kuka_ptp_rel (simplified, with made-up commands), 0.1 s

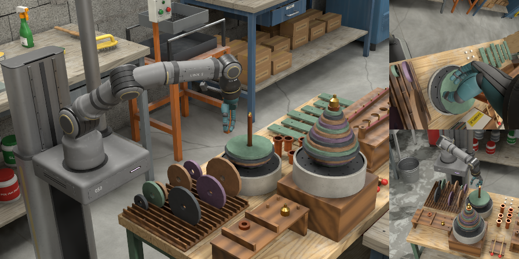R joints -4 48 66 71 -35 79 -54, 403 321 198, 20 -40 -89, -40 80 -45, 30, tips 13 18 104, 18 61 105, 3 60 105. Torso joints 579. Base. Camera 1501 -949 1089, -62 63 -47, 73 68 -4

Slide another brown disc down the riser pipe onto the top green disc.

PTP_REL {A1 6.43, A2 -0.05, A3 2.00, A4 2.73, A5 2.90, A6 -3.63, A7 0.19}
GRIP(30.2)
